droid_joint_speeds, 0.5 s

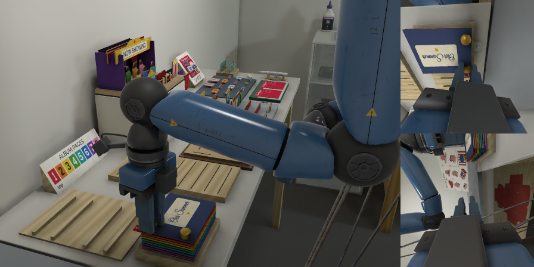R joints -27 -29 100 88 -62 -22, 202 71 109, -3 98 -18, 10 -17 -98, 13. L joints 19 -11 115 0 -104 163, 348 310 79, 0 0 -100, -4 100 0, 17. Torso joints 760. Base. Camera -43 731 509, 51 -75 -42, -82 -57 0

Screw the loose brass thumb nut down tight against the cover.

[0.00, 0.00, 0.00, 0.00, 0.00, 0.00, 0.86, 0.00, 0.00, 0.00, 0.00, 0.00, -1.41, 0.90, 0.000, 0.000, 0.000, 0.000]
